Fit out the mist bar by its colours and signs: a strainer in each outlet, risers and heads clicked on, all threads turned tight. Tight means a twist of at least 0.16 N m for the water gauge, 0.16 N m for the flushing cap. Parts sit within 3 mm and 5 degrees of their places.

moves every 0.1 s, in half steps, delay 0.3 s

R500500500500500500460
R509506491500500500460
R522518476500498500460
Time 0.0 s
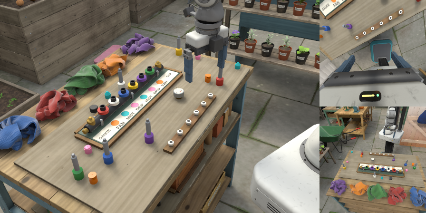C537 R529624449501600500582499558110e599520407

R527542469500496500460
R525572470500494500460
R518594478500494500460
R515600485500494500460
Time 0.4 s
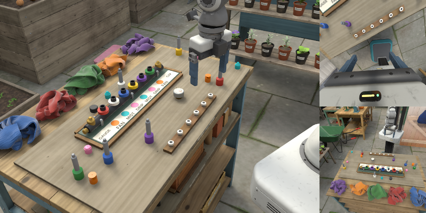C537 R532627446501600500581499559093e601520406

R511602489500492500463
R505604493500492500500
R502602496500494500500
R502600498500494500500
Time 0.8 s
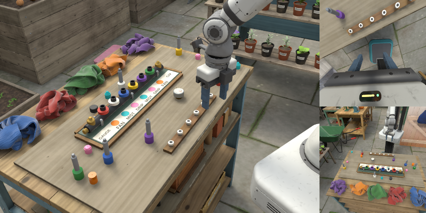C537 R536647441501600500578499563057e595521409

R504584498500494500500
R500562500
R500534500500498502500
R502512500
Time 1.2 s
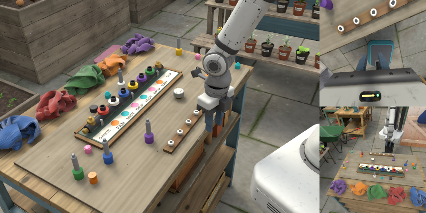C537 R537669440502600500575499567034e577527418

hold
hold
hold
B503500504
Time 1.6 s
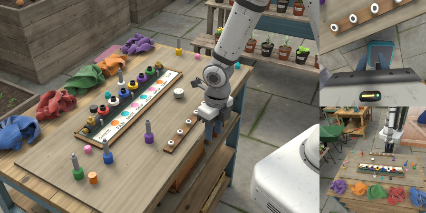C537 R537676440501600500574500568034e569531423

B512500514
B522501529
R494502501 B532501545
B539502557
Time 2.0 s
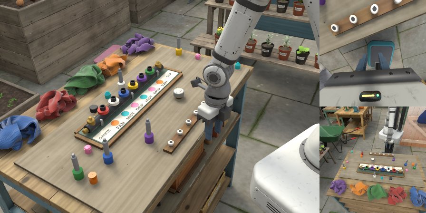C537 R537675440500600500574500568034e569531423

B544503566
B544503569
B540503568
B534505559
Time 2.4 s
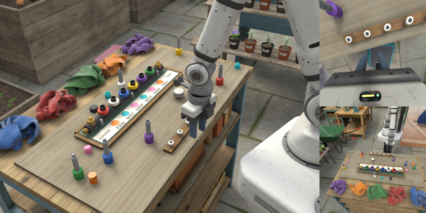C537 R523675443501600500567500574034e558531428

B524506543
B512508521
hold
R504500500
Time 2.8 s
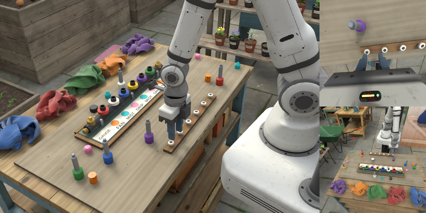C537 R506676442501600500554500584034e543531433

R502500502
hold
hold
hold
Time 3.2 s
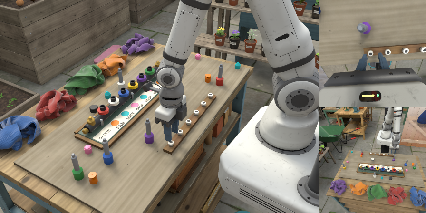C537 R505676441501600500552500586034e540531434

R497512492 B500500500
R497526484500502500500
R495532486
R499528494
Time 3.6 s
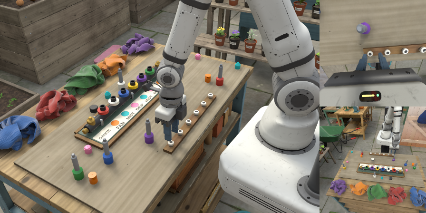C537 R504676441501600500552500585034e540531434

R502518500
hold
R500500500
R500498500500500500481
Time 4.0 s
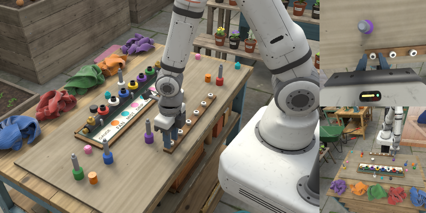C537 R504682439501600500553500585034e533534434

hold
hold
hold
hold
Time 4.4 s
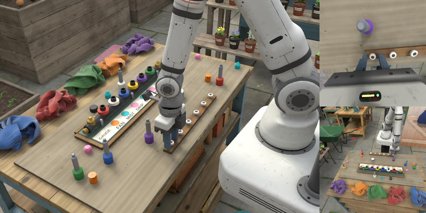C537 R504682439501600500553500585034e532535434

hold
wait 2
R500476500
R500450500
R502426500
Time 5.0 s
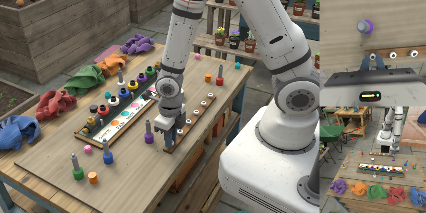C537 R504682439501600500553500585018e532535434

R498412502
R483408512
R464418521
R443438535
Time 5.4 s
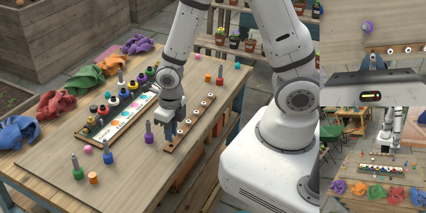C537 R504673439501600500553500585018e542529432

R426460545
R416480552
R413494554
R413498554
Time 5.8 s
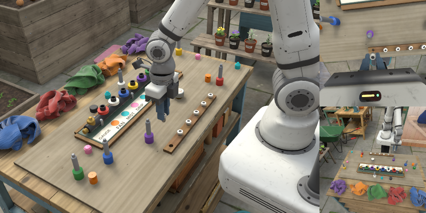C537 R496656444501600500553500585018e554525431

R413500554
R413500554
R413500554
R415500554
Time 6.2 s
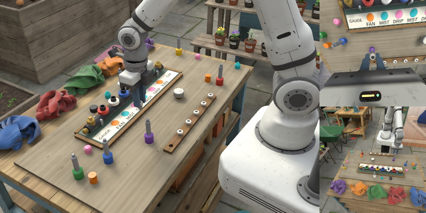C537 R478653455501600500553500585018e542530436

R417504554
R426520545
R441538536
R464544521
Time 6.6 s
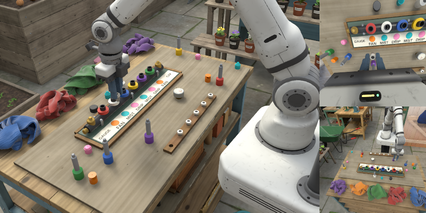C537 R459653467501600500553500585018e529538443

R485540509
R496522502
R500506500
R502500500
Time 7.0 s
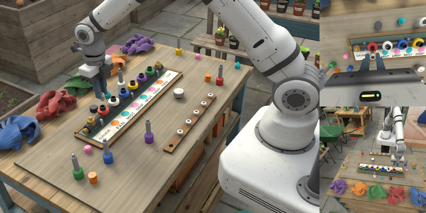C537 R446660475501600500553500585018e518549448

hold
R500502500
R500510500
R500520500
R500526500
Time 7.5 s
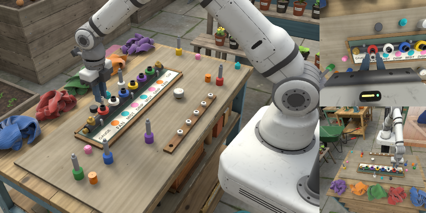C537 R445663475501600500553500585018e517550449

R500526500
R500520500
R500514500500500500516
R500508500
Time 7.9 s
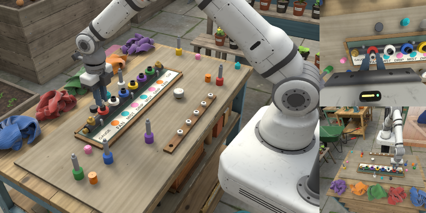C537 R445668475501600500553500585018e515552449

hold
hold
hold
hold
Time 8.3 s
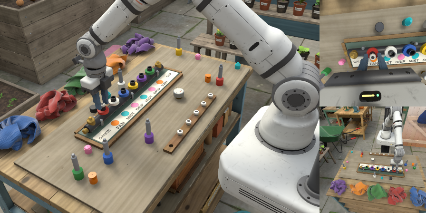C537 R445671475501600500553500585032e514554450

R504478498
R514460495
R537456487
R562464478
R580476470
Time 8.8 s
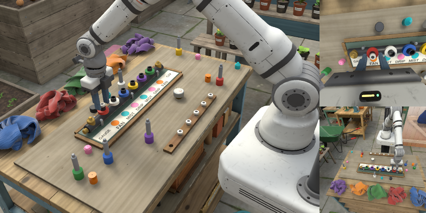C537 R445669475501600500553500585034e514553450

R591488467
R595496467
R595498467
R595502465
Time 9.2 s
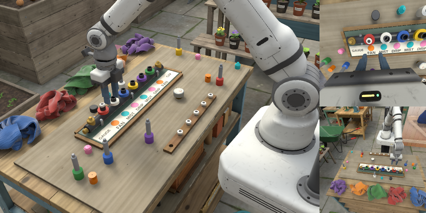C537 R457661471501600500553500585034e525542446

R593504465
R593508467
R593514467
R591524467
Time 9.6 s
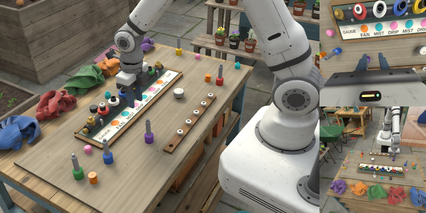C537 R478661464500600500553500585034e537533442

R588532470
R574544475
R556554481
R533554487
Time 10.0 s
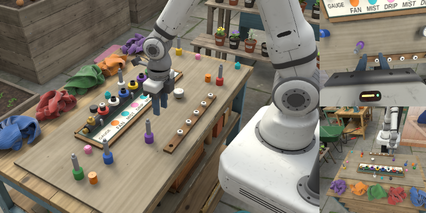C537 R498664457500600500553500585034e547528438

R516544495
R506524497
hold
hold
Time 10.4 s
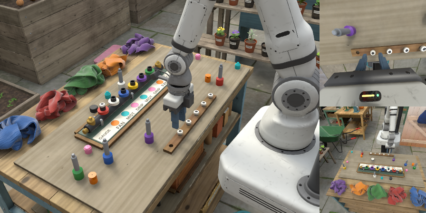C537 R511674452501600500553500585034e544529439

hold
R500510502
R500522500
R498524500500498500500
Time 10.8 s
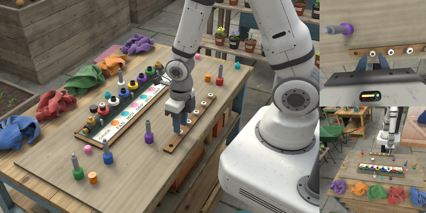C537 R512677452501600500553500585034e541531440

R498520500
hold
hold
R500500500
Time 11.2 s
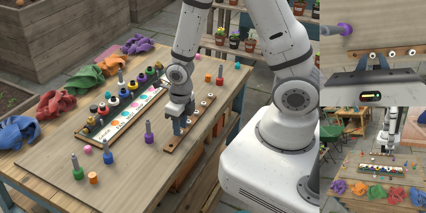C537 R512681452501600500552500585034e538533442

R500500500500500500481
hold
hold
hold
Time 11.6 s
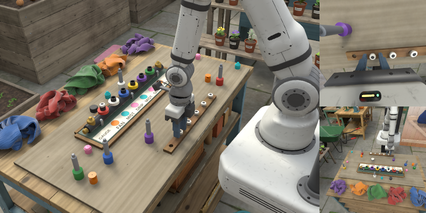C537 R512682452501600500552500586034e536534443

hold
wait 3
R500474500
R496448502
R481432512
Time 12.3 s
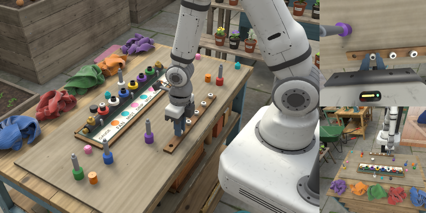C537 R512682452501600500552500586018e536534443

R460432524
R437442540
R422454549
R413468554
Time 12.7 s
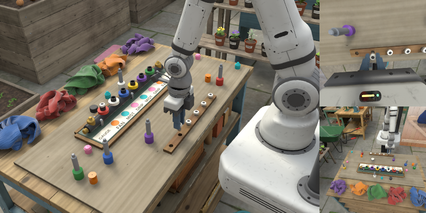C537 R510673453500600500552500586018e545529439

R409478557
R407486559
R407492559
R407498557
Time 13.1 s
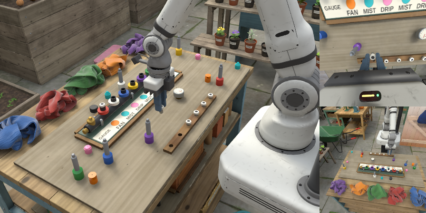C537 R494663463501600500552500586018e545529441

R407500557
R409500557
R415502554
R435510540
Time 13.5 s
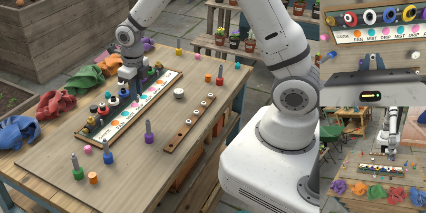C537 R473661476501600499552500586018e533537448

R458516526
R481512512
hold
hold
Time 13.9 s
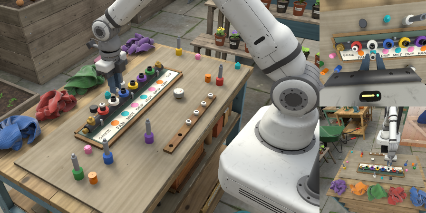C537 R455662487501600500552500585018e522547454

hold
hold
hold
R500506500
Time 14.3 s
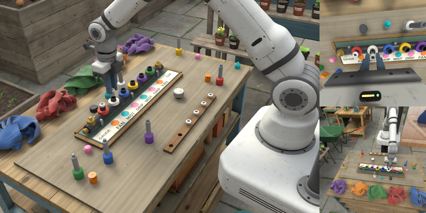C537 R453664488501600500552500585018e520549455

R498516500
R498524500
R500524500
R500520500
R500514500500500500516
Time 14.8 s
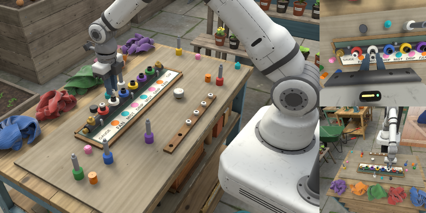C537 R453665488501600500552500585018e520550455

hold
hold
hold
hold
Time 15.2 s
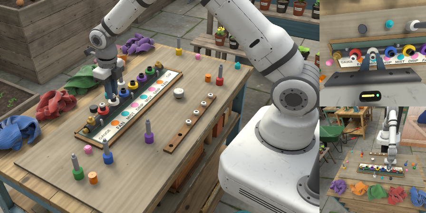C537 R453670488501600500552500585018e518552456

hold
R508482497
R520464494
R547462484
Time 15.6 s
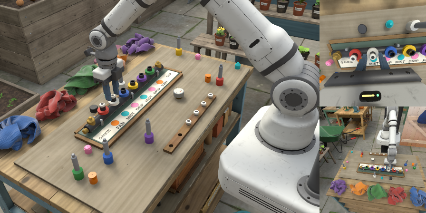C537 R453670488501600500552500585034e518552456

R576474473
R595488465500502500500
R605496462
R607500462
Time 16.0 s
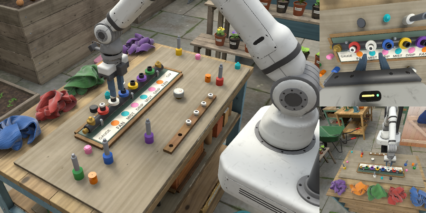C537 R460664486501600500552500586034e523547454

R605500464
R605502464
R605506462
R603512462
